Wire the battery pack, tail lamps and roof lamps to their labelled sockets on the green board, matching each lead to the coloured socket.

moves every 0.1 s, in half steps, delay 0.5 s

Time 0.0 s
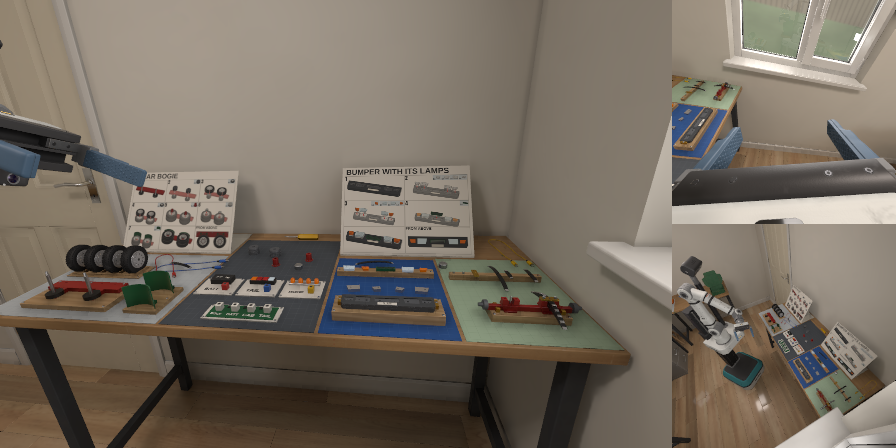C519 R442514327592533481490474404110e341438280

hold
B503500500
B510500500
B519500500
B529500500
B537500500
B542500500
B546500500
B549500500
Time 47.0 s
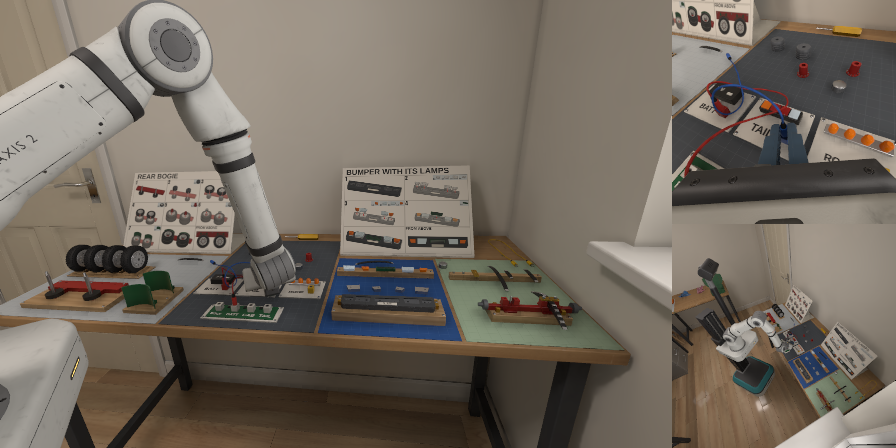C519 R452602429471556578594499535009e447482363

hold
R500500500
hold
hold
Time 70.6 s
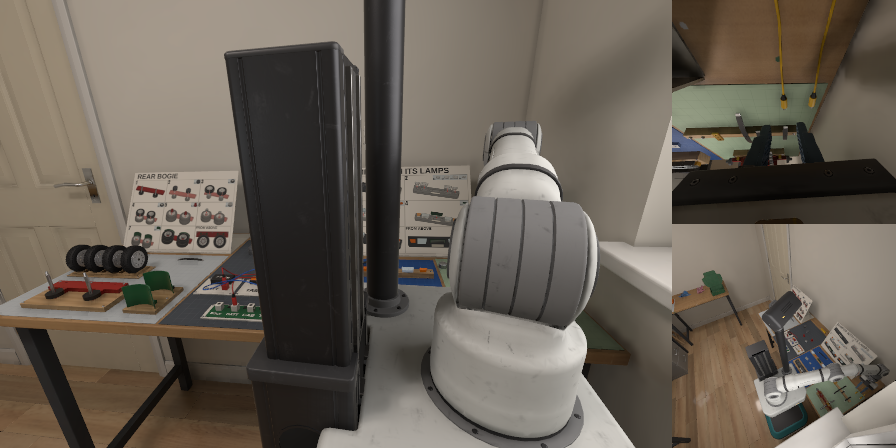C519 R627596455497581441600500496032e589521410

R503550496503504501500
R501544497
R500532500502502499500
hold
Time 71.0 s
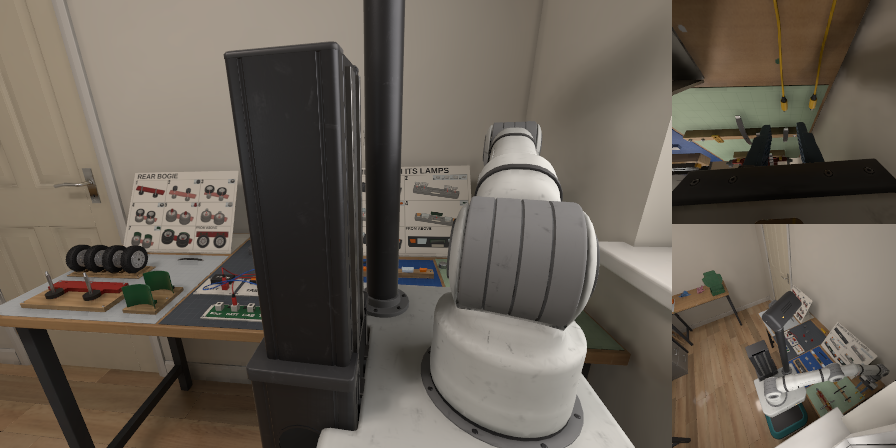C519 R627600455497581442600500495028e589522410

R500504500
hold
R500500500500500500478
hold
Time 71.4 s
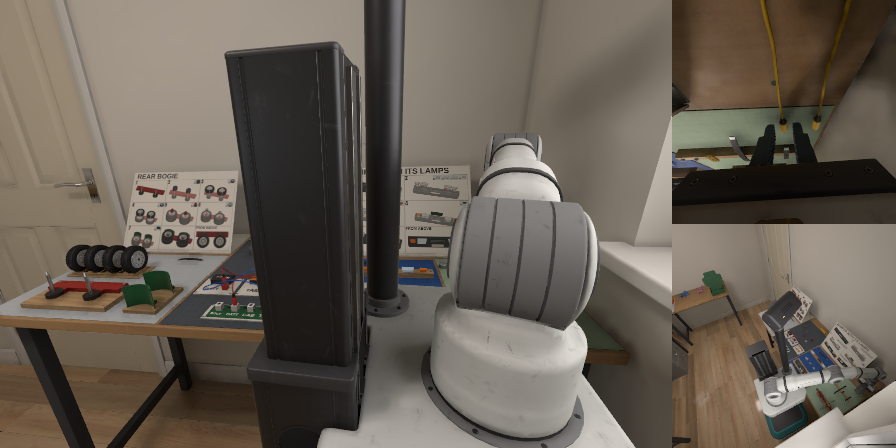C519 R627608455496582443600500493022e590527410

hold
hold
hold
hold
hold
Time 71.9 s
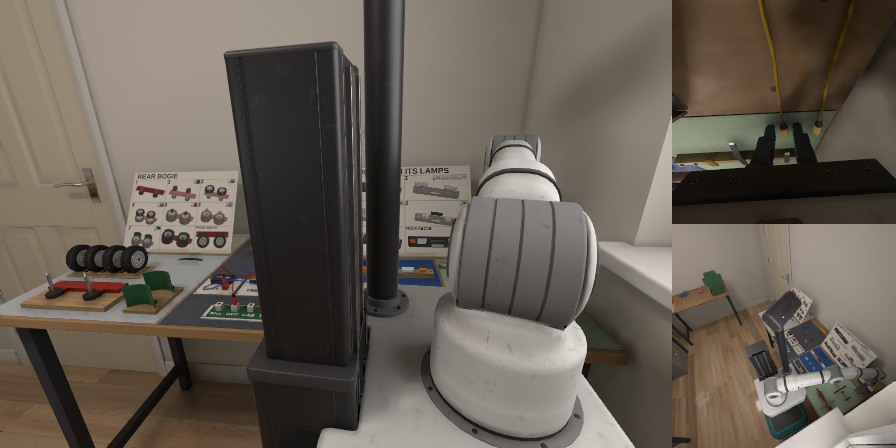C519 R628608455496582443600500493012e590528410

hold
R500490500502500499500
R500476500504500498500
R501454497510500497500
R501436497515500495500
R502414495525500492500
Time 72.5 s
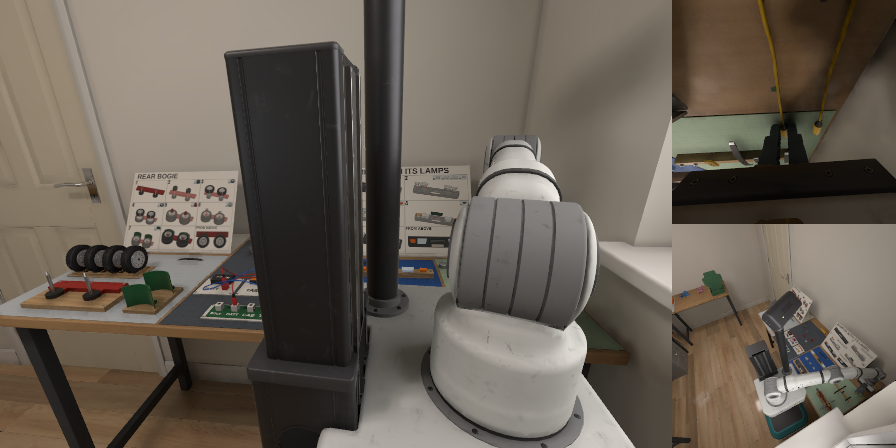C519 R627608455496582443600500493009e590528410

R501400493532500488500
R503384487542502485500
R503378485548502484500
R503374483550502483500
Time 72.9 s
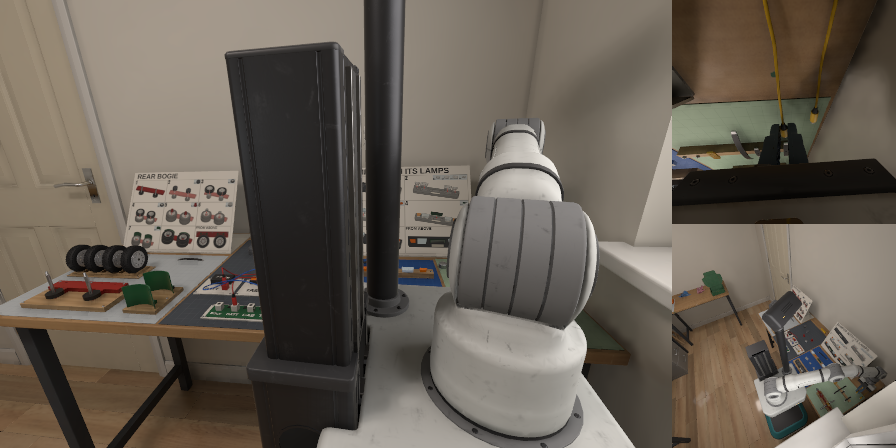C519 R628598454499587451600497493009e589514408

R503372483553504484500
R502370486553504484500
R503370487554504486500
R503368492554506488500
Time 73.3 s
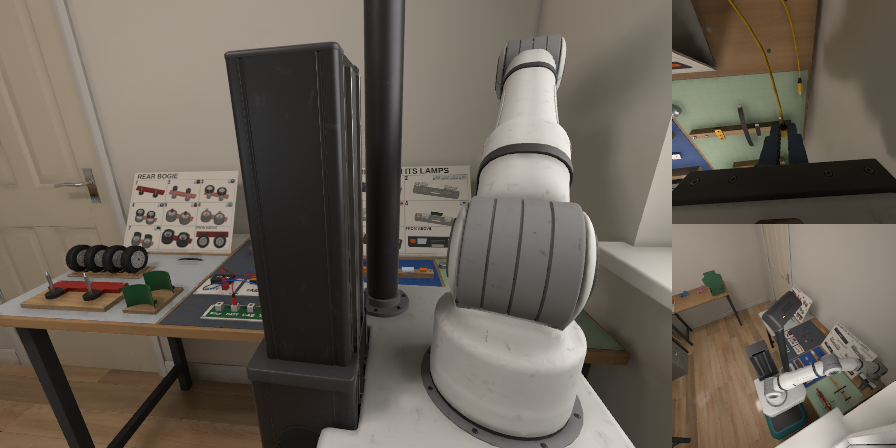C519 R628576452508597477599489490009e583479392

R504366494554506488500
R503364496554506491500
R502366499550508497500
R501374502536512509500
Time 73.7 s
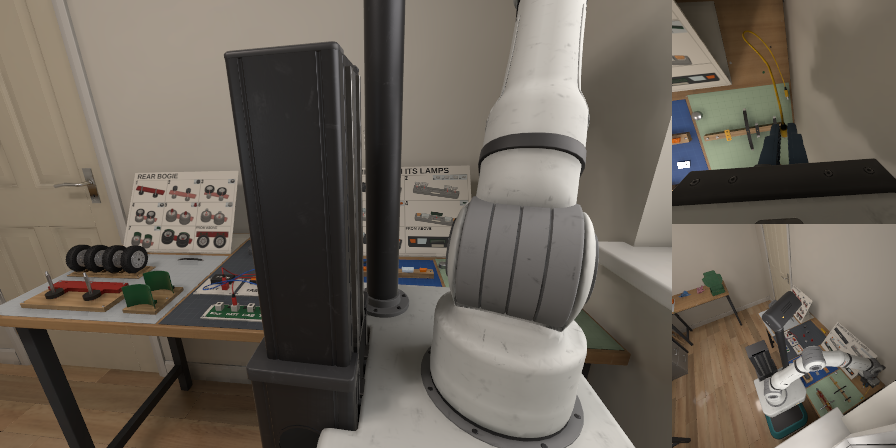C519 R629545449521596520597483480009e572454367

R500386500518512518500
R497408499502510517500
R497428499494506514500
R499450498
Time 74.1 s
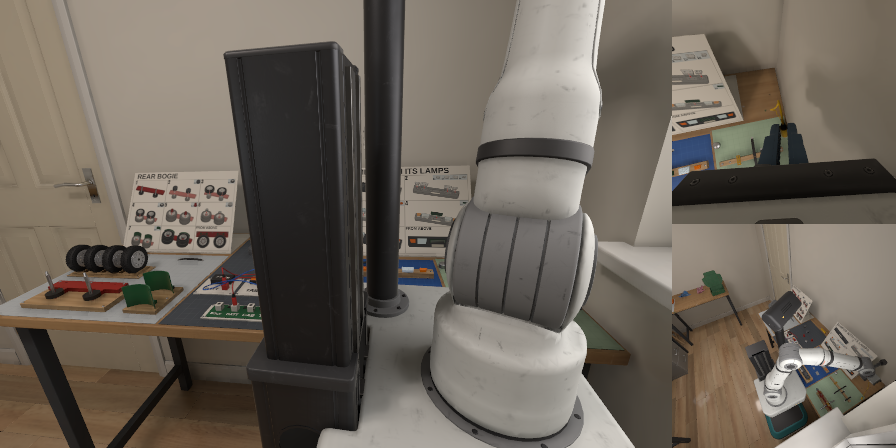C519 R629515448528580553594488469009e562443346

R502468499497500504500
R500484500
hold
hold
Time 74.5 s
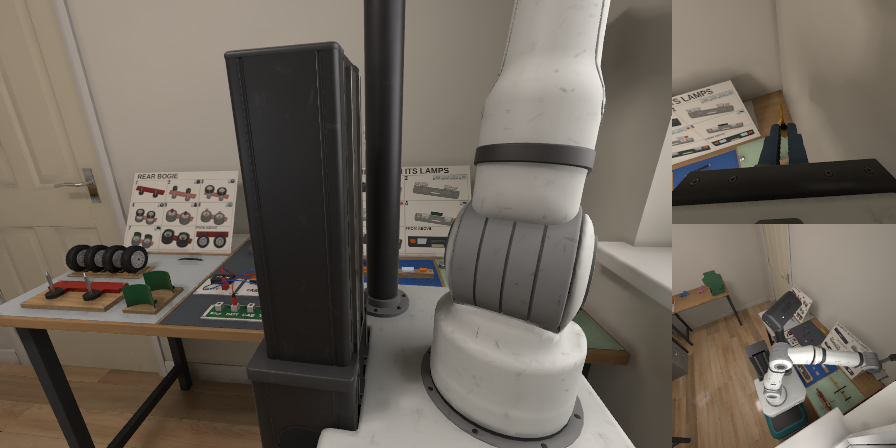C519 R628496447522582553593499463009e560442342

hold
hold
hold
hold
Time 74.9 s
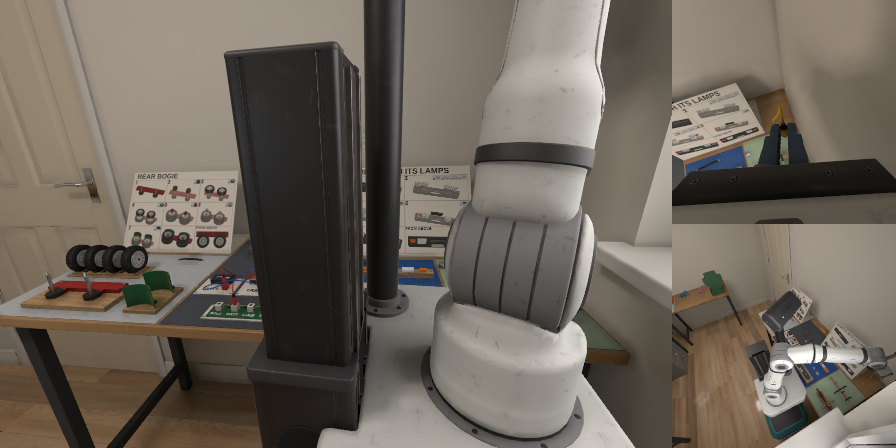C519 R628493447521583552593500463009e560442342

hold
hold
hold
B497500502
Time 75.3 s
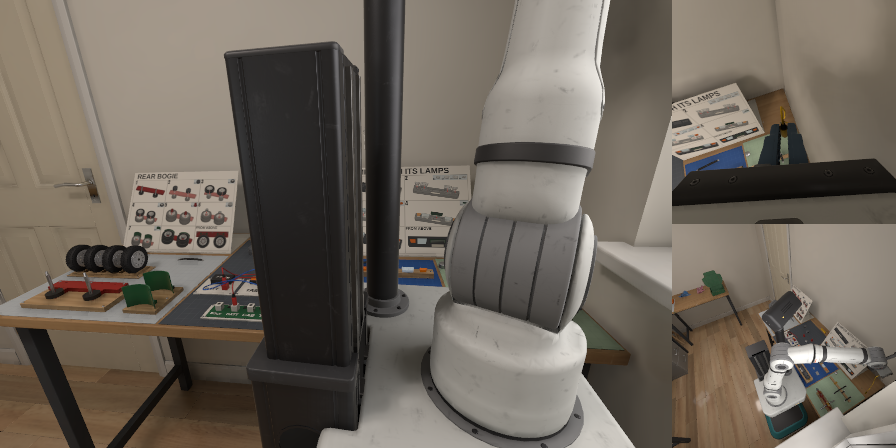C519 R628493447521583552593500463009e560442342

B492500505
B487500509
R497498499 B482500514
B477500519
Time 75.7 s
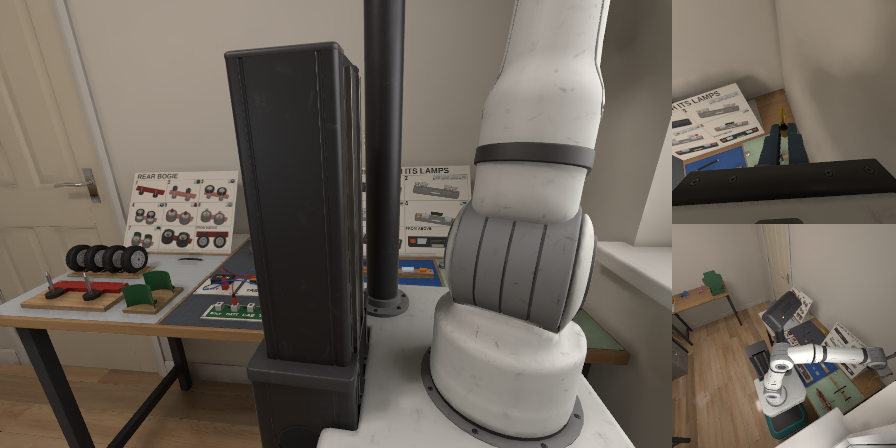C519 R628494447521583552593500463009e560442342

B472500522
R498500501 B467500526
B463499530
B459499534
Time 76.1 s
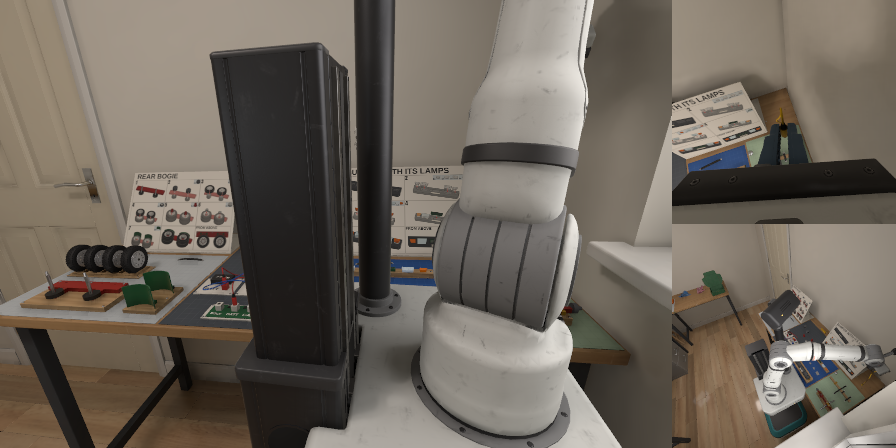C519 R622493449520583552593500464009e555442343

R498500501 B456499537
B452499540
B450498544
B447498546
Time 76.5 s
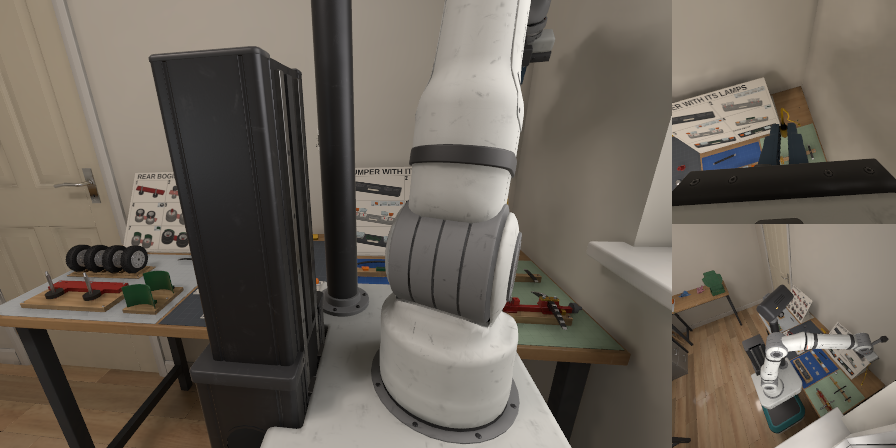C519 R598493456517583553595500469009e540442347

B445497547
B444496548
B443496548
B443496547
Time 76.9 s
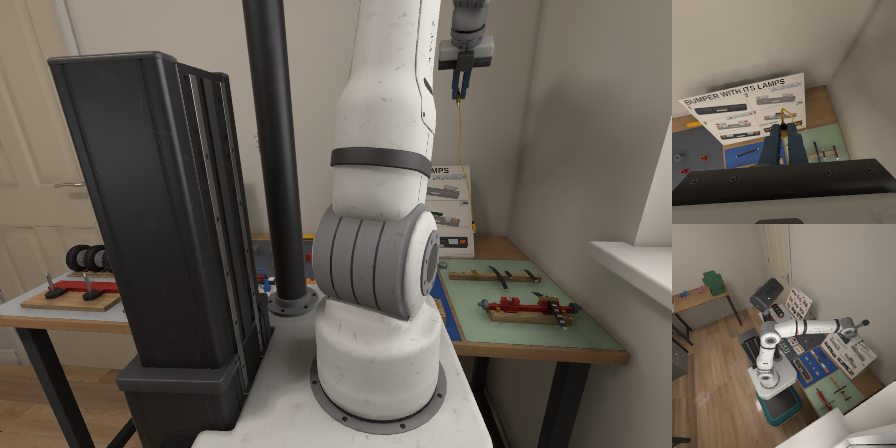C519 R567493465513583555597500477009e518442350

B444495546
B445495545
B446494541
B448494538
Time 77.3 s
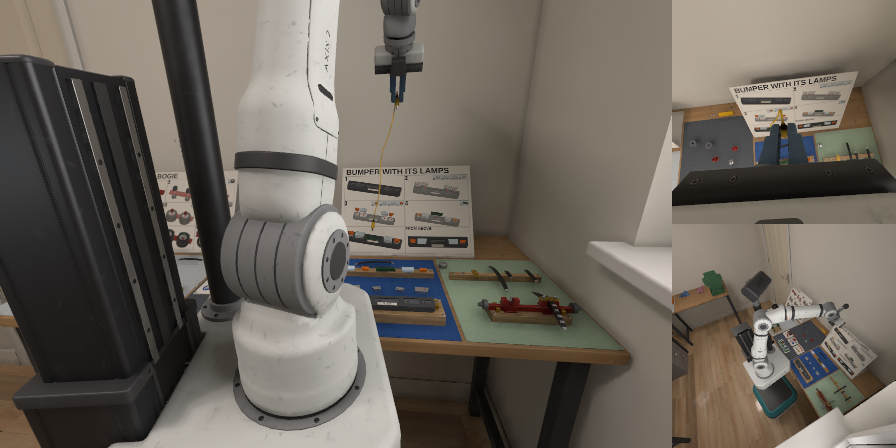C519 R527493472508583556599500487009e491442353

B449494533
B452494527
B455495522
B458495517
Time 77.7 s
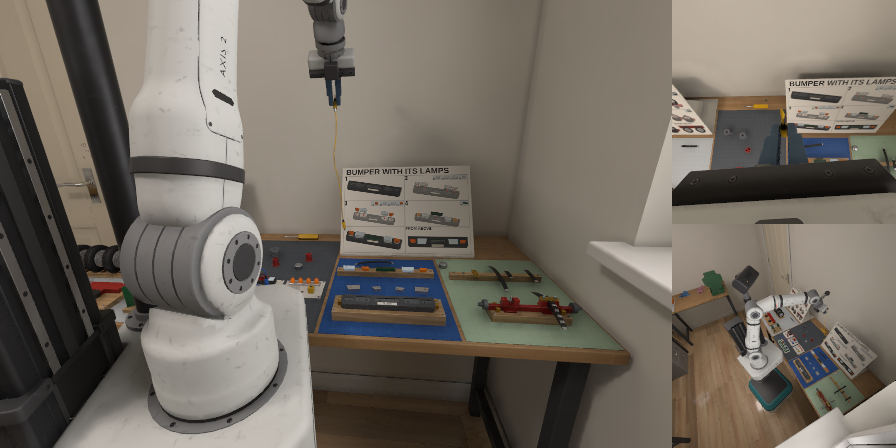C519 R486493475501583556600500499009e464442353

R504500500 B461495514
B466495513
B471495510
B475494506
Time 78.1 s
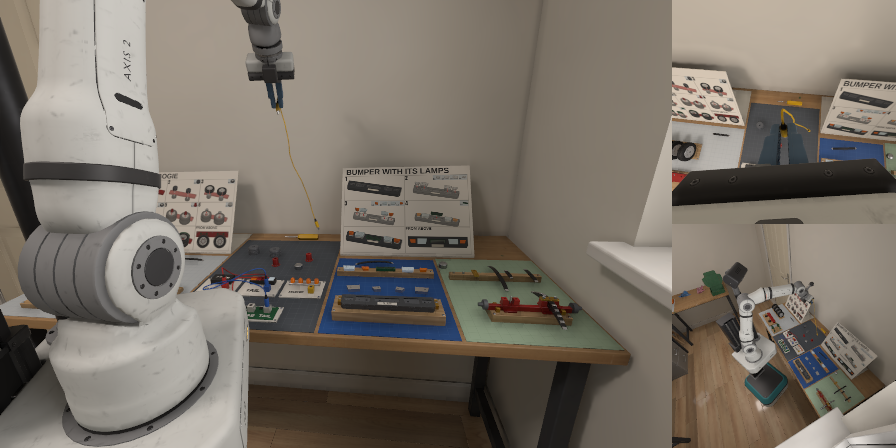C519 R451494475496583556600500508009e440442351

B479494504
B484494501
B489494499
hold
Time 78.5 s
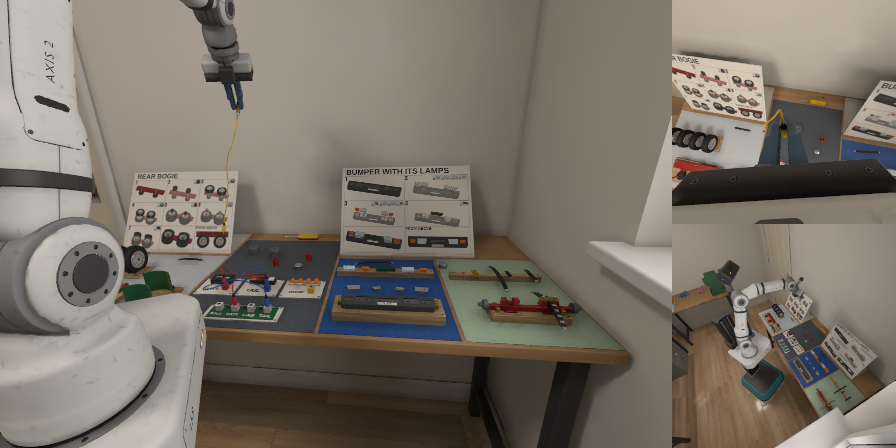C519 R429493473492583556599500514009e424442348

hold
hold
B500500500
hold
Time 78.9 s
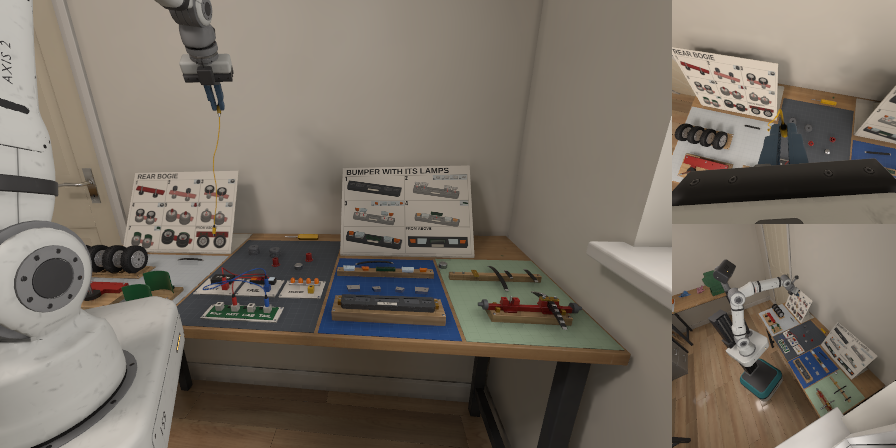C519 R423493471492583556599500515009e418442346

hold
hold
hold
hold
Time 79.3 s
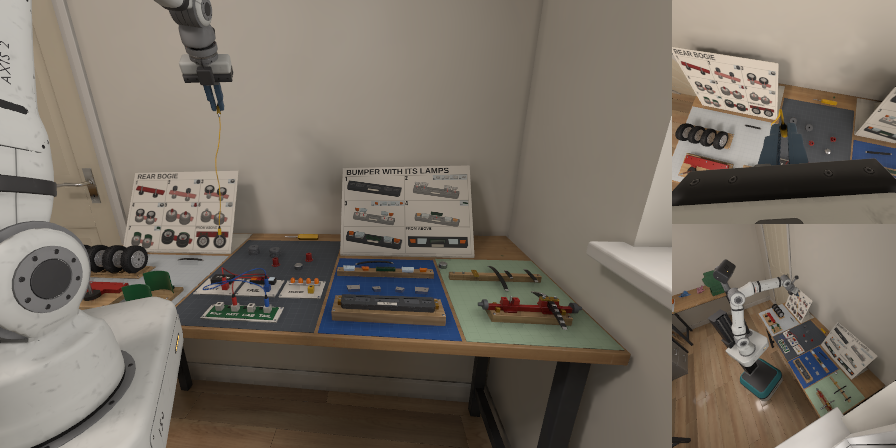C519 R423493471492583556599500515009e418442346

hold
hold
hold
hold
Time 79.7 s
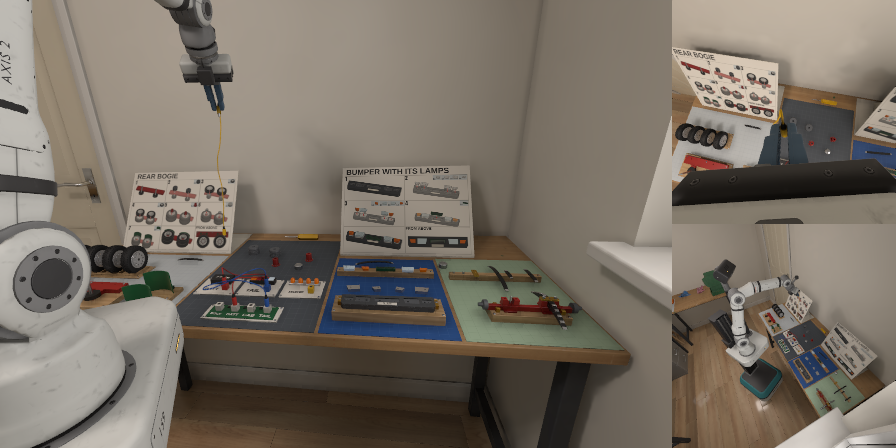C519 R423493471492583556599500515009e418442346

hold
hold
hold
hold
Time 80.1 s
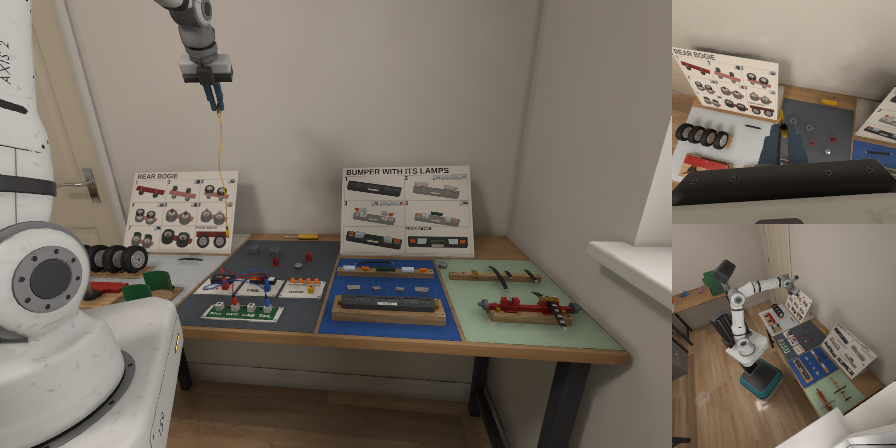C519 R423493471492583556599500515009e418442346

hold
hold
hold
hold
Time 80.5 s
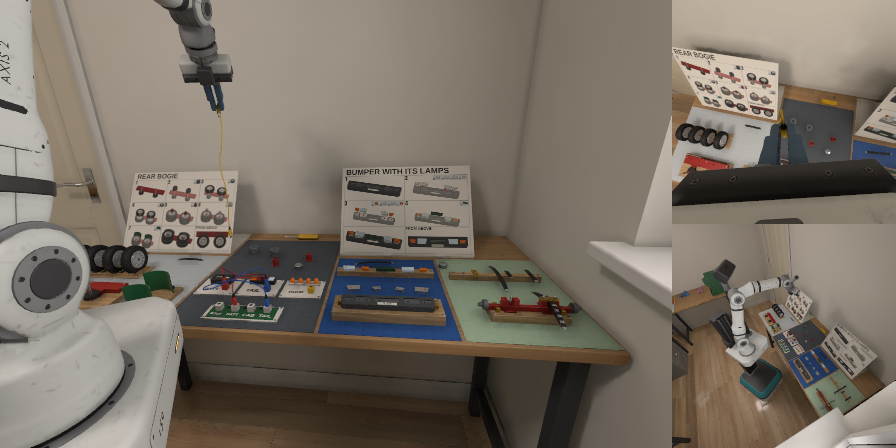C519 R423493471492583556599500515009e418442346

hold
hold
hold
hold
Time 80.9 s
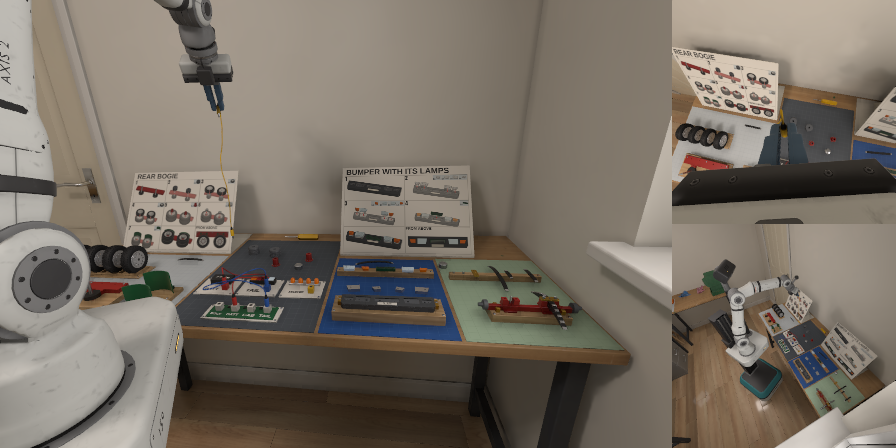C519 R423493471492583556599500515009e418442346

hold
hold
hold
hold
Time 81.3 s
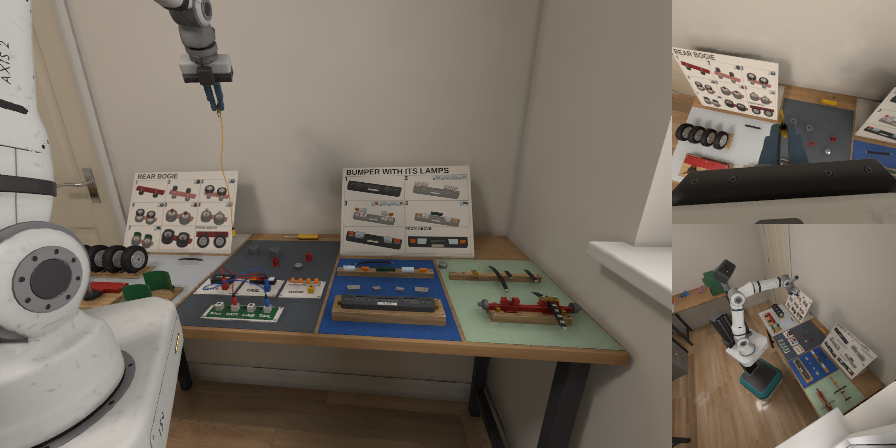C519 R423493471492583556599500515009e418442346

hold
hold
hold
hold
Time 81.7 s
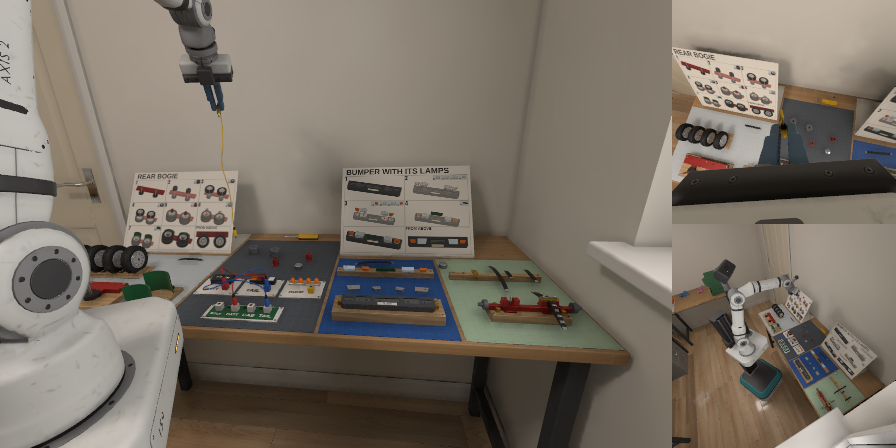C519 R423493471492583556599500515009e418442346

hold
hold
hold
hold
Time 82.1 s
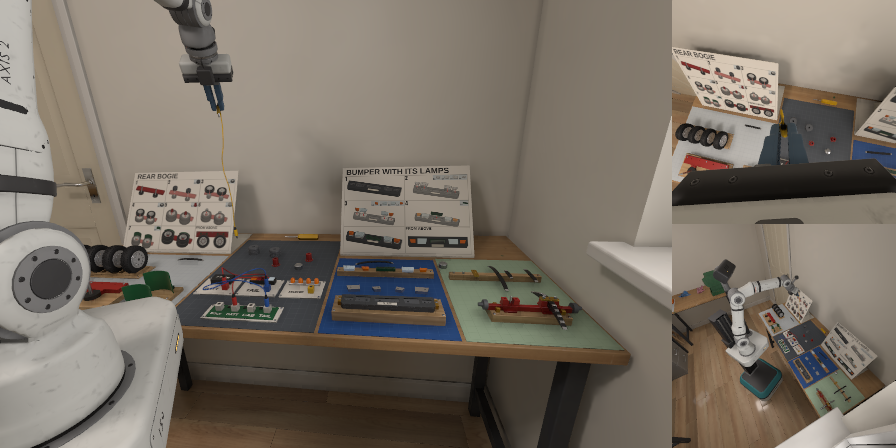C519 R423493471492583556599500515009e418442346

hold
hold
hold
hold
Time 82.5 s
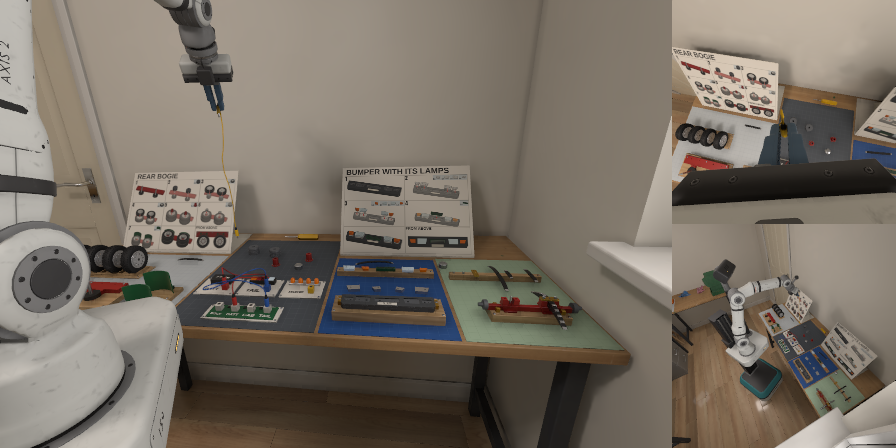C519 R423493471492583556599500515009e418442346

hold
hold
R496488497
R494478496498500501500
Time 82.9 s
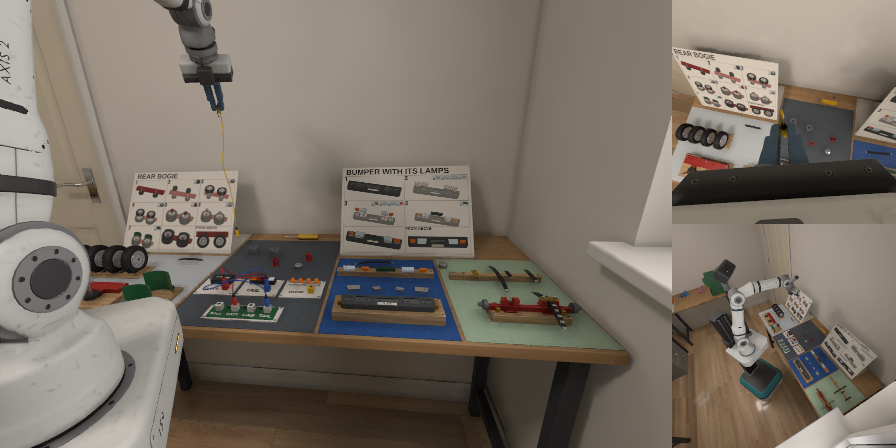C519 R423493471492583556599500515009e418442346

R491482496494498501500
R492494497492498502500
R493518499492498502500
R494538496490498503500
R500558491490496503500
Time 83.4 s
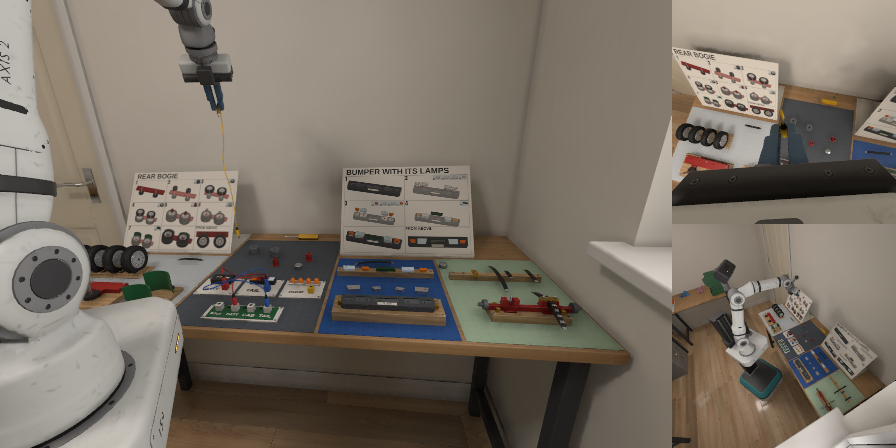C519 R422491471491583555599500515009e417442346

R507570487491496505500
R513576482498496505500
R517578480506496504500
R521576476510498502500
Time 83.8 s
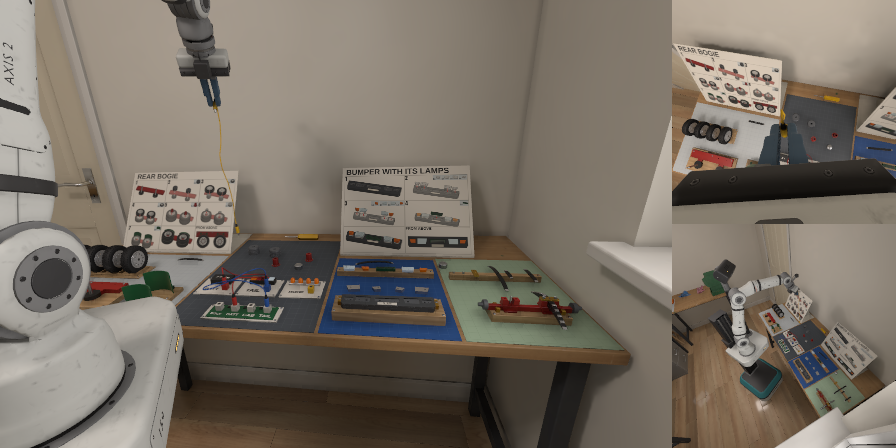C519 R421493470490586550599502516009e417442349

R528574475512498501500
R536574473512498501500
R544576468512500501500
R554576461512500501500
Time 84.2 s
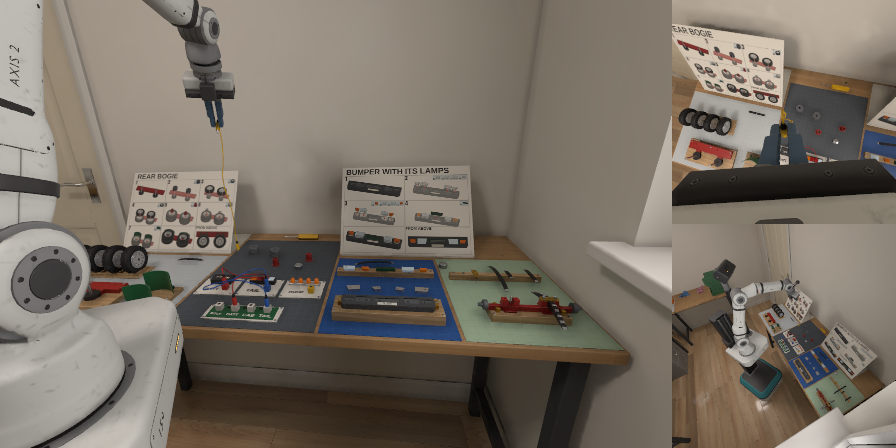C519 R423511467485587548598506520009e419442348

R560574456512500501500
R566574453512500501500
R567576455512500501500
R567576455512500501500
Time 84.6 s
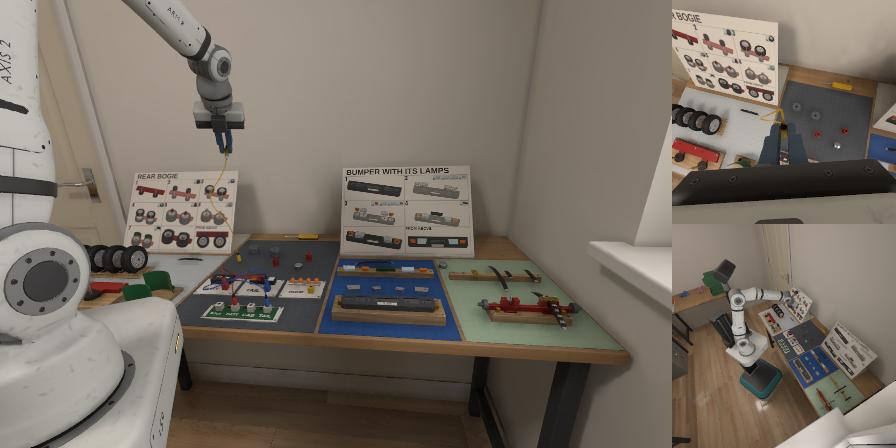C519 R429525462484582554598505522009e421442346

R567574455512500501500
R566574453511500499500
R567576455511500499500
R567576455512500501500
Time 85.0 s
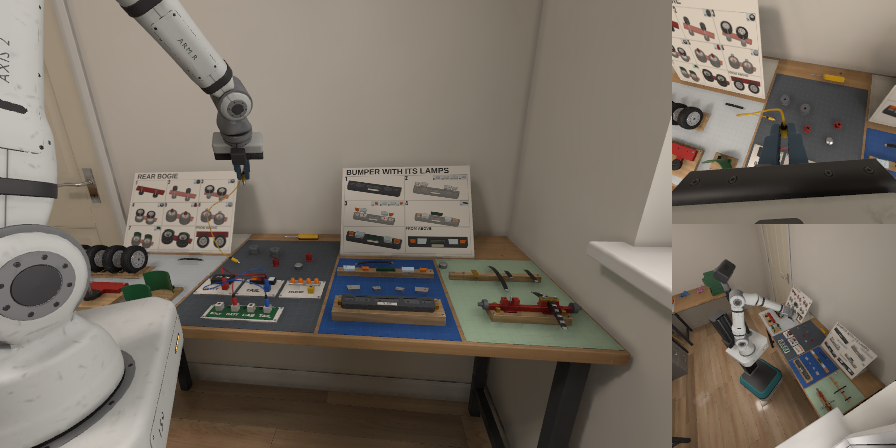C519 R444544451483576562598505522009e426442346

R568574454513500500500
R567574455513500498500
R565574456511500499500
R559574461511500499500
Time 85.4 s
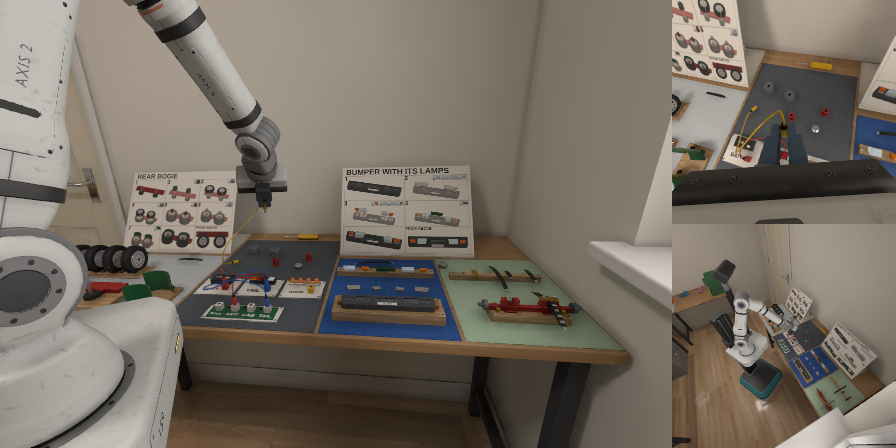C519 R458560441482571568598503522009e436446352

R550572466509500500500
R535562476507502501500
R521550485506500499500
R510534493
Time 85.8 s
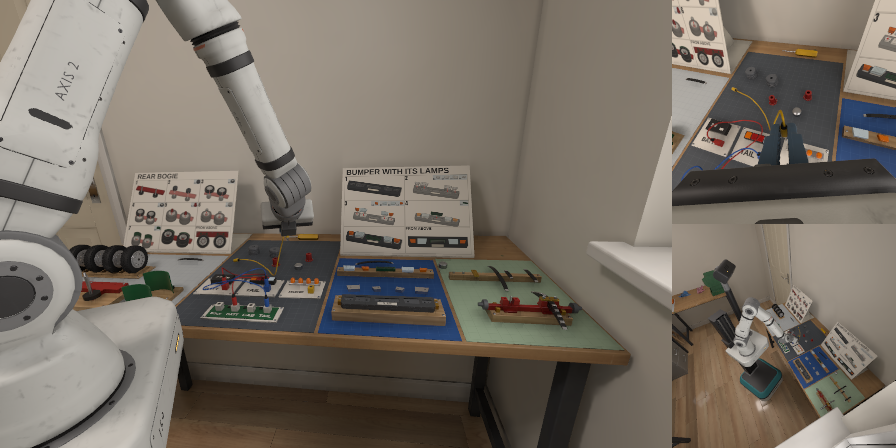C519 R471575432482565574598501522009e455455359

R504520498
R500508500
hold
R498500501501500502500
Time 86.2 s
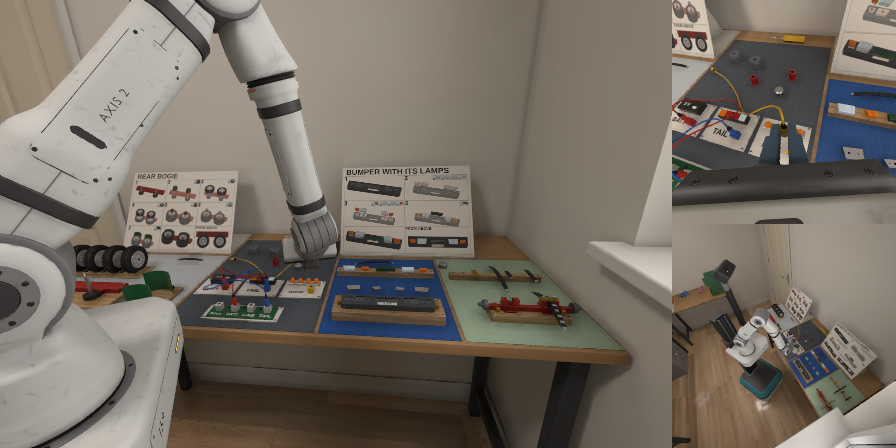C519 R481590425482559579598500522009e470466363

hold
R500500500
hold
hold
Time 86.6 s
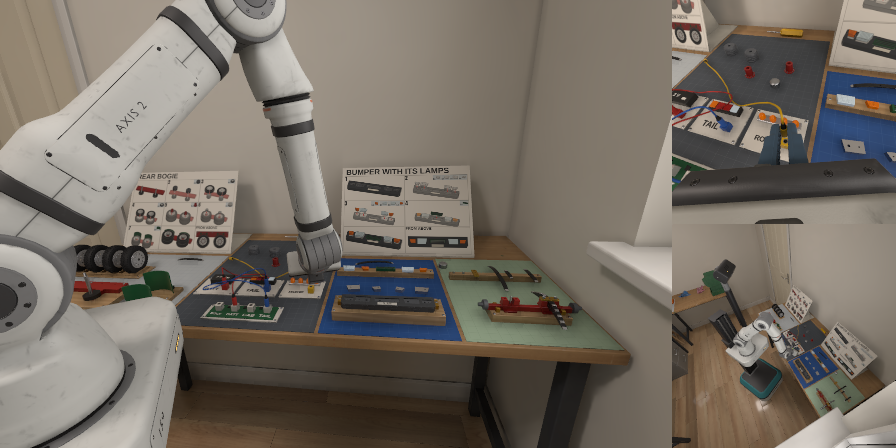C519 R482593425482559579598499522009e472469364

hold
hold
hold
hold
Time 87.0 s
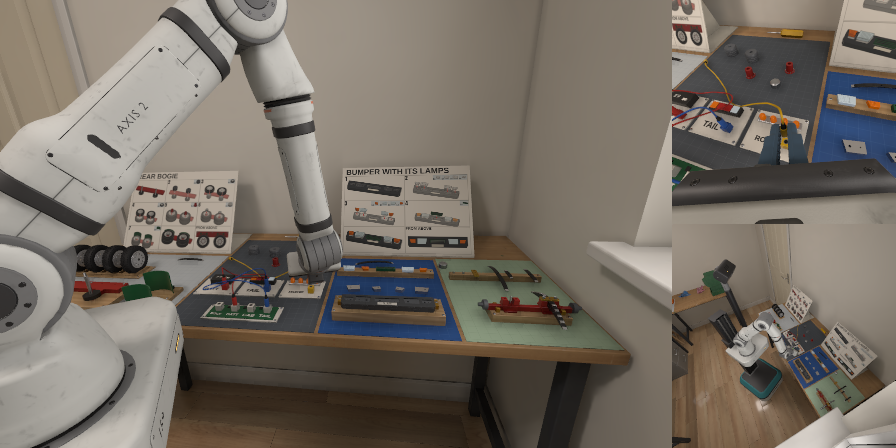C519 R482593425482559579598500522009e472469364

hold
hold
hold
hold
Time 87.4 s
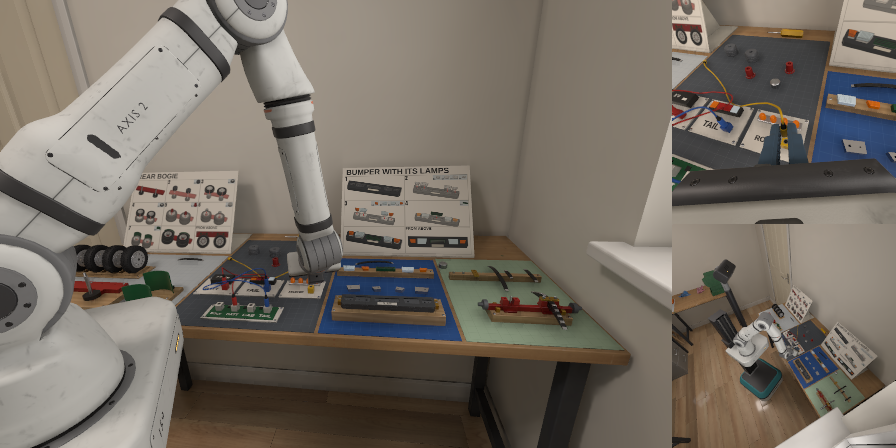C519 R482593425482559579598500522009e472469364

hold
hold
hold
hold
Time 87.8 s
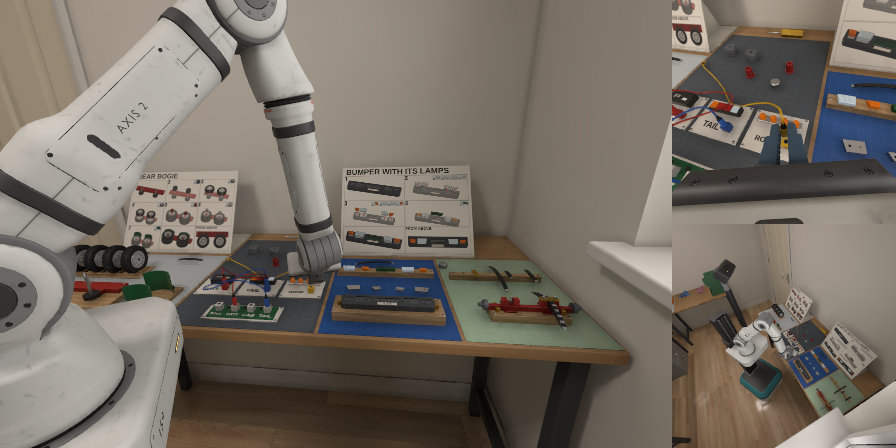C519 R482593425482559579598500522009e472469364

R500504500502500499500
R498510501
R499518503503502501500
R499524503
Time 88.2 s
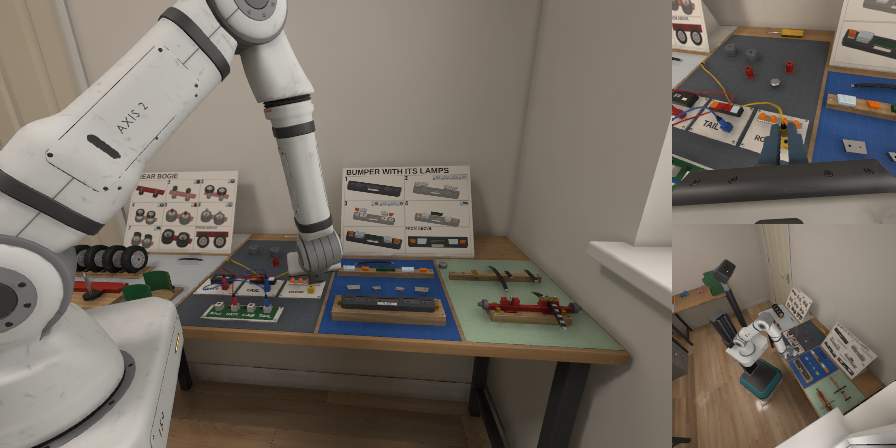C519 R482593425482559579598500522009e472469364

R500524500502500499500
R500518500
R500514500
R500514500
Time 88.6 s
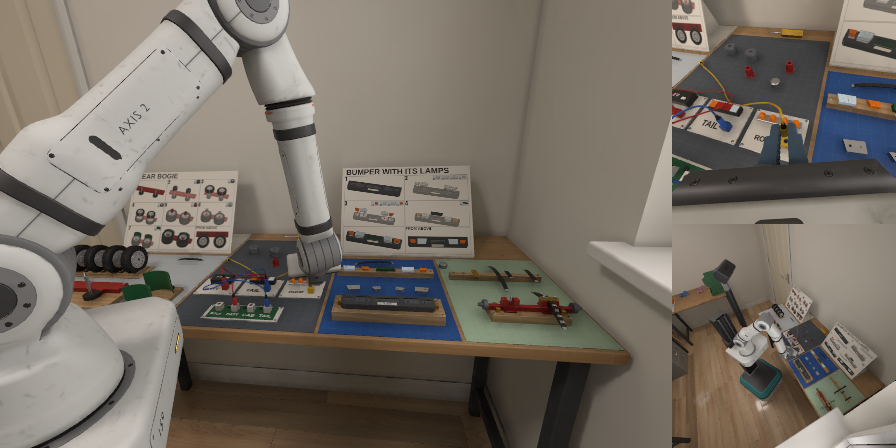C519 R481595425482558580598500522009e474471365

R500514500
R500516500
R500518500
R501520502
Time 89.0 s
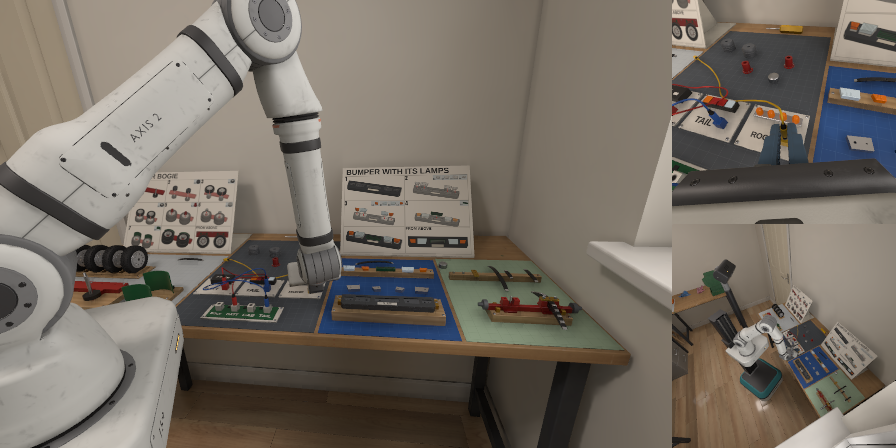C519 R481600425483557580598499522009e477475367

hold
R501516502
hold
hold
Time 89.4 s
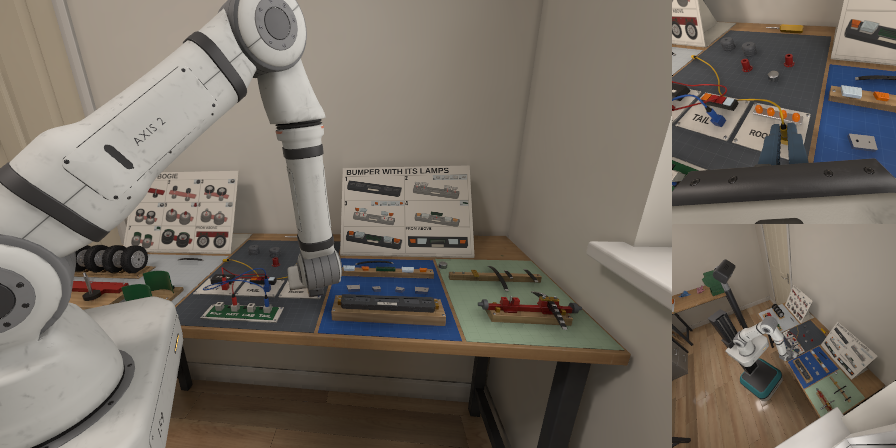C519 R481601425482555582598499522009e478477368

hold
hold
hold
hold
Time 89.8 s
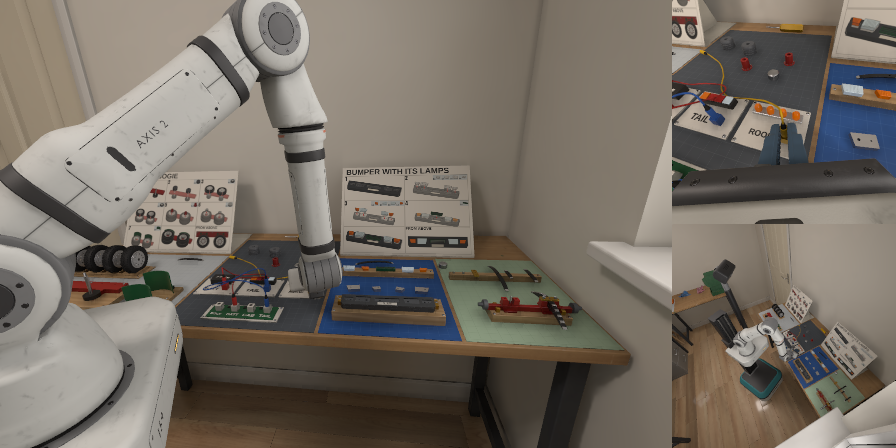C519 R481602425482555581598499522009e479478368

hold
hold
R500506500
R500502500496500500511
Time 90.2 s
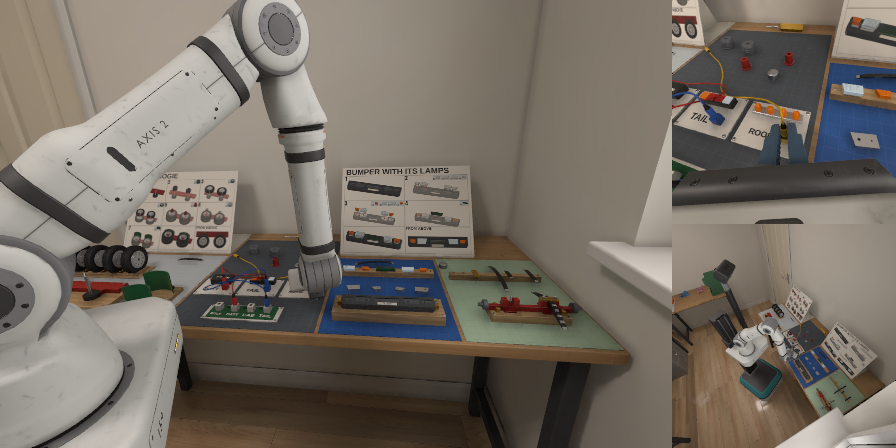C519 R481602425482556581598499522009e479478368

hold
hold
hold
hold
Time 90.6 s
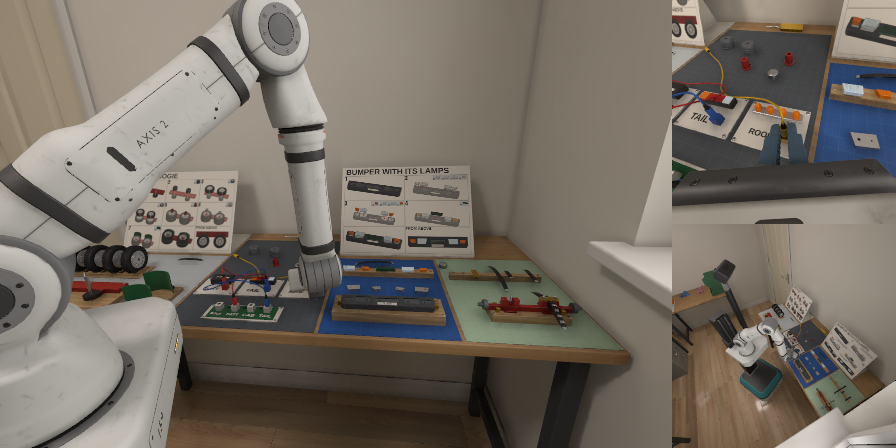C519 R481602425482556581598499522009e479478368

hold
R501490493
R502482486501500497500
R497472481498496492500
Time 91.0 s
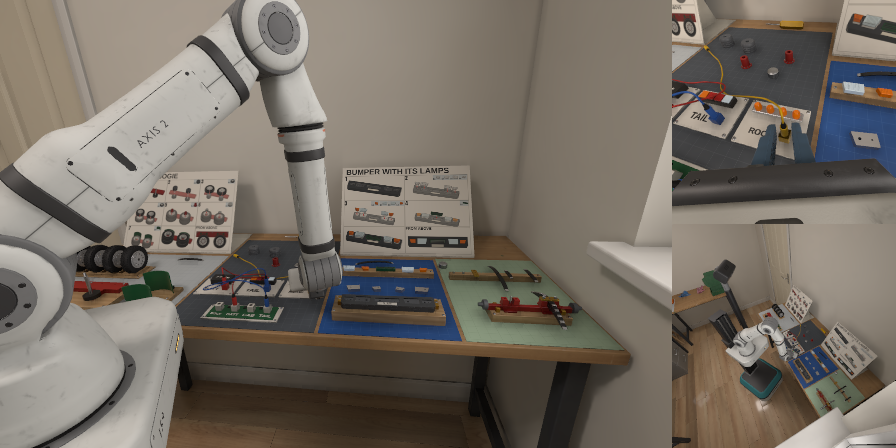C519 R481602425482557580598500522020e478477368

R493464481497490486500
R487456488495484478500
R482454496494478471512
R473460509493470463500
